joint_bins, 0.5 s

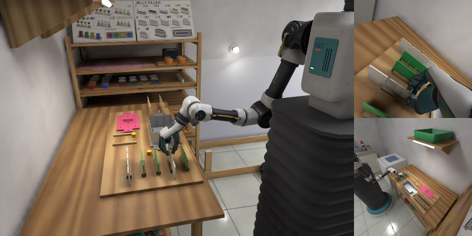R joints 6 10 98 8 -67 4, 483 -292 79, 0 0 -100, 100 -5 0, 10, tips 15 33 124, 24 58 126, 6 58 125, -10 40 67, -22 39 60. Torso joints 455. Base. Camera 674 605 630, -22 -89 -39, -97 25 -2

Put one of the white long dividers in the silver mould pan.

128 128 128 128 128 128 0 128 132 128 128 123 128 128 124 128 128 128 128 128 128 128 128 128 128 128
